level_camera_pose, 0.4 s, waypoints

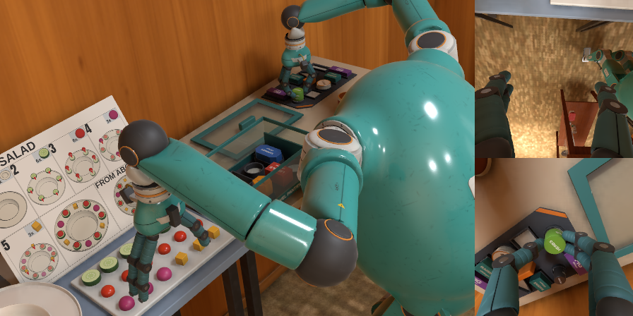R 80 918 1740, -1 100 1, -95 0 -30, 26, tips 0 -22 145, 12 21 146, -12 21 147. L -191 706 777, 1 100 0, 67 0 74, 126, tips 0 75 145, 12 -74 147, -12 -74 147. Base. Camera 960, -6 55 83, 99 12 0
R520730685499600501405500470026t500500500i500500500m500500500 L452677444501600500567500574126t500500500i500500500m500500500 B500500500

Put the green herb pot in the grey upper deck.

R520732685500600500405500470027t500498500i500502500m500502500 L452676444500600500567500574126
